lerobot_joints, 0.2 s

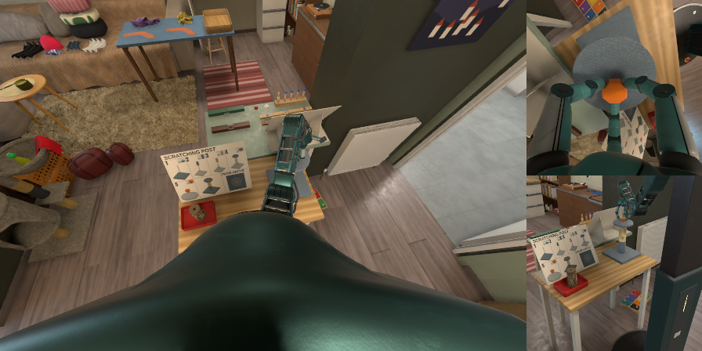R joints 16 35 78 -19 -78 -151, 590 -179 306, 0 1 -100, -69 72 1, 35, tips 0 -26 152, 23 13 152, -22 13 152. Torso joints 833. Base. Camera 96 -3 971, 50 -2 -87, -4 -100 0
{"j1.pos": 15.6, "j2.pos": 34.9, "j3.pos": 77.9, "j4.pos": -19.4, "j5.pos": -78.0, "j6.pos": -151.2, "grip.pos": 24, "thumb_x.pos": 0.0, "thumb_y.pos": -25.5, "thumb_z.pos": 151.9, "index_x.pos": 22.7, "index_y.pos": 13.1, "index_z.pos": 152.2, "middle_x.pos": -22.3, "middle_y.pos": 12.8, "middle_z.pos": 152.4, "t1.pos": 833.2, "forward.pos": 0.0, "left.pos": 0.0, "turn_left.pos": 0.0}

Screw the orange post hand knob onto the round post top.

{"j1.pos": 13.1, "j2.pos": 38.4, "j3.pos": 71.1, "j4.pos": -32.1, "j5.pos": -85.4, "j6.pos": -128.2, "grip.pos": 14, "thumb_x.pos": 0.0, "thumb_y.pos": -17.7, "thumb_z.pos": 148.9, "index_x.pos": 11.9, "index_y.pos": 6.8, "index_z.pos": 147.9, "middle_x.pos": -10.9, "middle_y.pos": 6.2, "middle_z.pos": 147.3, "t1.pos": 833.2, "forward.pos": 0.0, "left.pos": 0.0, "turn_left.pos": 0.0}
